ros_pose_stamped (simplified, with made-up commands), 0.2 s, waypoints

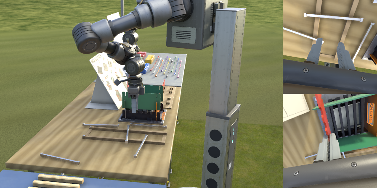R 411 33 226, -1 -1 -100, -94 -35 1, 3. L 225 301 146, 0 0 -100, 35 -94 0, 33. Base. Camera -553 1608 708, 47 -83 -31, -87 -50 1
right_pose: {position: {x: 0.4109, y: 0.0334, z: 0.2258}, orientation: {x: 0.821, y: -0.570, z: -0.002, w: 0.005}}
right_gripper: {position: 0.0027}
left_pose: {position: {x: 0.2255, y: 0.3008, z: 0.1457}, orientation: {x: 0.984, y: 0.178, z: 0.000, w: 0.001}}
left_gripper: {position: 0.0331}
base: {forward: 0.0000, left: 0.0000, turn_left: 0.000}

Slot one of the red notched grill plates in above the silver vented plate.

right_pose: {position: {x: 0.4155, y: 0.0537, z: 0.2207}, orientation: {x: 0.821, y: -0.570, z: -0.002, w: 0.002}}
right_gripper: {position: 0.0004}
left_pose: {position: {x: 0.2258, y: 0.2998, z: 0.1465}, orientation: {x: 0.984, y: 0.178, z: 0.000, w: 0.000}}
base: {forward: 0.0001, left: 0.0000, turn_left: 0.000}
